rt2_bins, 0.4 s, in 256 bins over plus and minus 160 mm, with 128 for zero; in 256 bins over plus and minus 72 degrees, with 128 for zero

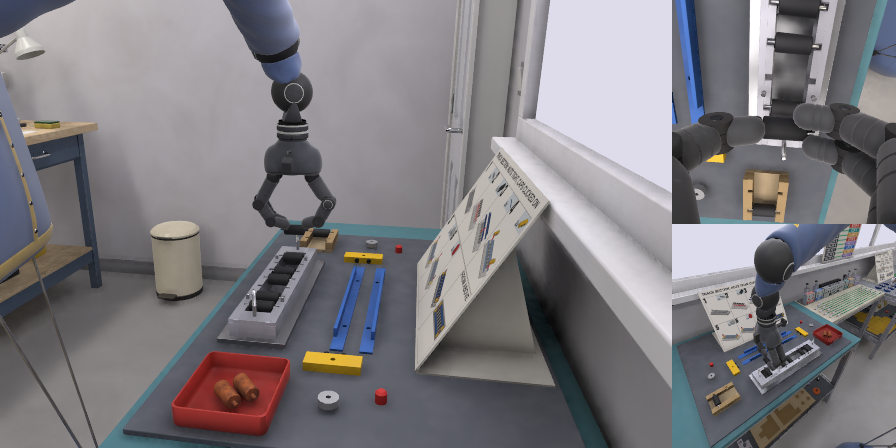R 666 72 115, 0 0 -100, -98 20 0, 26, tips 0 -27 158, 15 16 157, -15 27 161. Base. Camera 665 -942 442, 8 95 -30, 100 -8 1

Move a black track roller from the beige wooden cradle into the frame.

0 121 106 101 128 128 128 236 128 128 128 128 128 128 128 128 128 128 128 128
